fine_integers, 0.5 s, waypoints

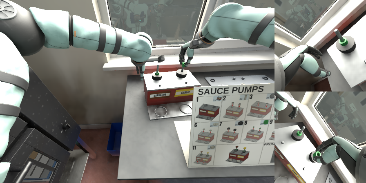R 666 -80 235, 0 -1 -100, 89 46 0, 13, tips 13 25 104, 20 50 105, 5 52 106. L 632 119 172, 0 -1 -100, -92 -38 0, 52, tips 13 -7 105, 20 -71 106, 5 -71 105. Base. Head 13 31. Camera 191 20 482, 70 19 -68, 22 -97 -5
66591,-7980,23547,16259,26831,-54,1313,1274,2534,10444,1980,4993,10535,493,5221,10607,63215,11876,17165,26098,-17411,139,5189,1285,-687,10466,1989,-7149,10559,541,-7123,10496,0,0,0,2284,5493

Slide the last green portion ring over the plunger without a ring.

71734,-8807,25461,14941,27536,-5,0,1332,3841,10041,1880,4422,10347,535,4371,10247,63203,11932,17109,26093,-17411,72,5194,1291,-673,10465,1984,-7116,10552,535,-7208,10494,15,0,1,2278,5491
